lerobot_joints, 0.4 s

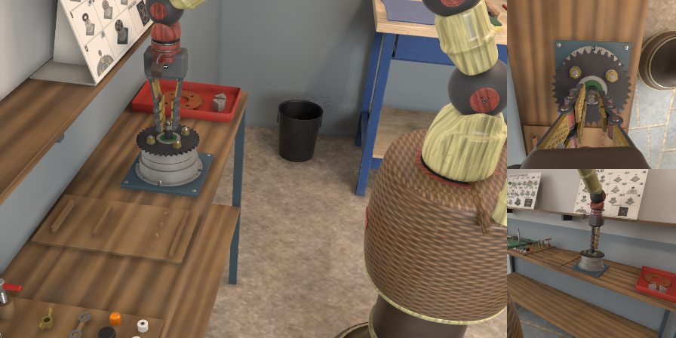R joints 4 29 26 71 2 55 81, 690 -13 145, 0 0 -100, -100 -6 0, 18. Torso joints 246. Base. Camera 373 1166 800, 7 -84 -54, -99 -12 6
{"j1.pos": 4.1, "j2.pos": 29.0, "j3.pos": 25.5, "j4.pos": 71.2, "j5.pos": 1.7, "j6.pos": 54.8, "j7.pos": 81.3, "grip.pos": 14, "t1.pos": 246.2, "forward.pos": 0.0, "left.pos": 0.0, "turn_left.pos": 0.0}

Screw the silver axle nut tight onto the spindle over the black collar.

{"j1.pos": 4.0, "j2.pos": 29.2, "j3.pos": 25.4, "j4.pos": 71.0, "j5.pos": 1.7, "j6.pos": 55.0, "j7.pos": 115.5, "grip.pos": 10, "t1.pos": 246.2, "forward.pos": 0.0, "left.pos": 0.0, "turn_left.pos": 0.0}
